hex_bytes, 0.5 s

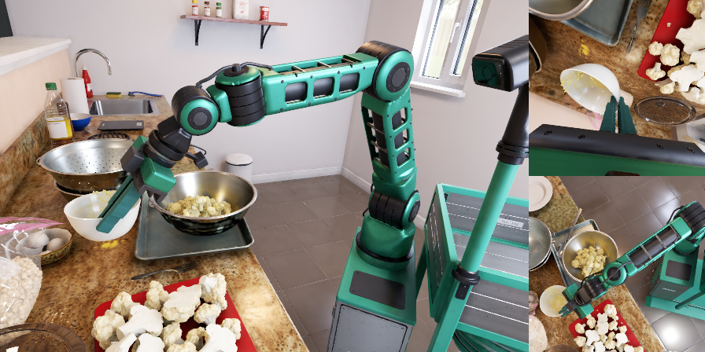R -278 341 508, -61 78 -14, 47 20 -86, 6. Camera 1418, 2 41 91, 100 -6 0

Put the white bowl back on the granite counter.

952918C4A8577E874AFDD
